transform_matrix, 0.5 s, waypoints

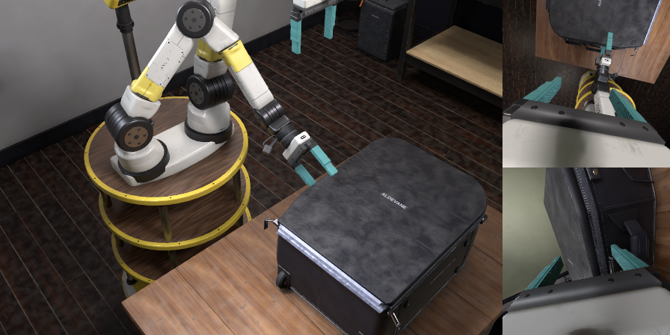R 583 196 254, 88 4 -47, -47 -3 -88, 110. L 432 277 617, 0 0 -100, 0 -100 0, 110. Camera 1351 -655 1333, -59 45 -67, 63 77 -4
right matrix: 0.051 -0.470 0.881 0.583 -0.999 -0.025 0.045 0.196 0.001 -0.882 -0.471 0.254; gripper: 0.110
left matrix: 1.000 0.000 -0.002 0.432 0.000 -1.000 -0.001 0.277 -0.002 0.001 -1.000 0.617; gripper: 0.110

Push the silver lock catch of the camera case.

right matrix: 0.053 -0.469 0.881 0.582 -0.999 -0.025 0.046 0.205 0.000 -0.883 -0.470 0.254
